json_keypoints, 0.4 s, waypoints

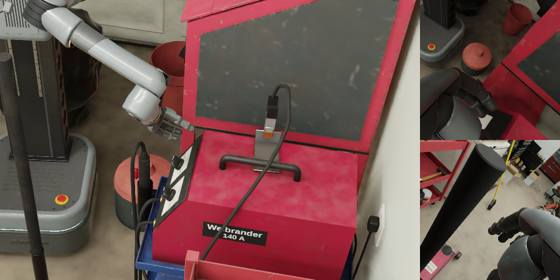R 585 60 1146, 0 0 -100, 100 0 0, 96, tips 17 -13 122, 29 106 124, 6 107 125, -18 107 121. L 472 552 933, -11 82 -57, 64 49 59, 41, tips 17 -18 124, 26 -75 125, 6 -76 125, -15 -77 121. Camera 1878 532 2215, -73 5 -68, 1 100 6
{"right": {"points": [585.5, 59.9, 1266.2, 527.3, 59.8, 1146.3, 643.3, 59.9, 1146.2], "thumb": [16.8, -12.7, 121.9], "index": [29.1, 105.9, 123.5], "middle": [5.6, 107.0, 124.6], "ring": [-18.0, 106.8, 121.1]}, "left": {"points": [484.4, 453.9, 1001.4, 491.1, 566.8, 951.0, 451.9, 536.7, 915.3], "thumb": [17.1, -18.0, 123.5], "index": [26.1, -74.8, 124.7], "middle": [5.6, -76.0, 124.5], "ring": [-15.2, -76.6, 121.3]}}

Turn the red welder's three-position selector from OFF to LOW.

{"right": {"points": [585.3, 60.0, 1266.0, 527.2, 60.0, 1146.0, 643.2, 60.1, 1146.0]}, "left": {"points": [447.7, 418.6, 985.9, 477.5, 516.7, 916.3, 455.0, 475.5, 876.0], "thumb": [17.1, -17.2, 123.6], "index": [26.2, -75.4, 124.9], "middle": [5.6, -75.9, 124.7], "ring": [-15.6, -76.2, 121.3]}}
